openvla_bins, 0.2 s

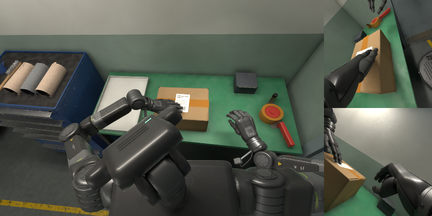R 317 50 826, -21 -33 92, -29 -88 -38, 16, tips 15 31 124, 21 63 126, 4 62 125, -12 62 122, -28 65 109. L 7 48 944, 9 52 85, -96 27 -6, 30, tips 55 -104 74, 27 -143 97, 3 -154 101, -17 -145 97, -40 -123 85. Base. Camera 945, -12 -53 -84

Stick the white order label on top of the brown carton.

128 128 128 128 128 128 44 128 128 128 128 128 128 128 128 128 128 128 128 128 128 128 127 123 120 128 128 128 35 128 128 128 128 128 128 129 129 128 128 128 128 128 128 128 128 128 128
